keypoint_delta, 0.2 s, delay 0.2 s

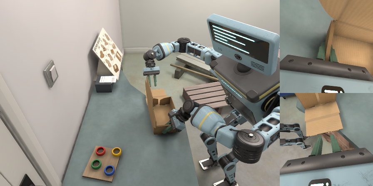R 71 810 1095, 9 70 -71, -99 -1 -14, 26. L 115 836 709, -62 78 -2, -14 -9 99, 9. Base. Camera 864, -1 63 78, 100 2 0

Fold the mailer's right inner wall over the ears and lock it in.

R502535473491500499511500502 L501508499497497498495496507 B500500500
